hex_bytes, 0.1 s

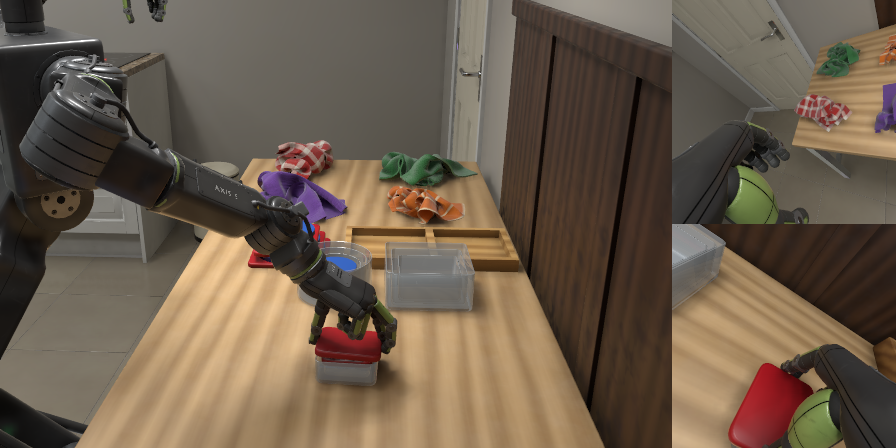R 20 542 905, 2 100 9, 99 -1 -13, 93, tips 16 -8 124, 24 100 126, 6 100 126, -10 43 56, -22 42 51. L -455 145 1722, 0 100 0, -78 0 -62, 55, tips 15 -12 124, 21 -82 126, 4 -82 125, -12 -83 122, -27 -84 109. Base. Camera 591, 0 37 93, 100 0 0

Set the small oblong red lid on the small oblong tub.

7F47FD8187CF8287F93007F77F07FF80080080080280C7FE8008008008008008008008008008008008006D9800800800800800800800800800800800800800800800800800800
